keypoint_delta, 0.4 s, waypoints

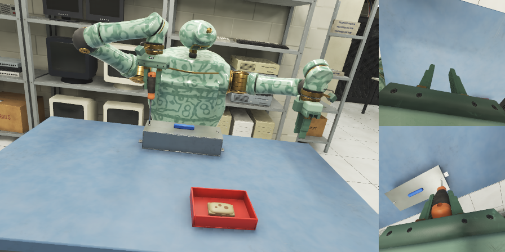R -112 236 959, 1 100 -1, -98 1 22, 31. L 429 314 855, 0 100 1, -1 1 -100, 36. Base. Camera 463, 4 36 93, 99 -12 0

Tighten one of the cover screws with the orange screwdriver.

R501502498460499493543499507 L500500500 B500500500
